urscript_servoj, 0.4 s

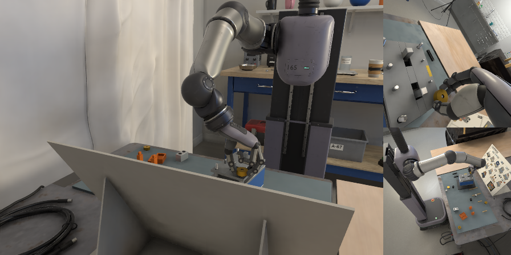R joints 106 1 8 52 30 -68 -122, 558 -50 872, 0 0 -100, -32 95 0, 19, tips 13 24 104, 20 55 105, 5 56 105, -8 33 54. Torso joints 775. Base. Camera 1099 101 1146, -85 -43 -31, -45 89 0
servoj([1.8476, 0.0204, 0.1334, 0.9086, 0.5171, -1.1948, -2.1247])
rq_move(195)
set_thumb([0.013, 0.024, 0.104])
set_index([0.020, 0.055, 0.105])
set_middle([0.005, 0.056, 0.105])
set_ring([-0.008, 0.033, 0.054])
set_torso([0.775])
set_base([0.000, 0.000, 0.0000])

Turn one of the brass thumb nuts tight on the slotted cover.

servoj([2.0288, 0.0638, 0.1256, 1.3056, 0.7717, -0.7362, -1.9494])
rq_move(242)
set_thumb([0.013, 0.033, 0.102])
set_index([0.019, 0.051, 0.104])
set_middle([0.005, 0.050, 0.103])
set_ring([-0.008, 0.033, 0.051])
set_base([0.000, 0.000, -0.0002])
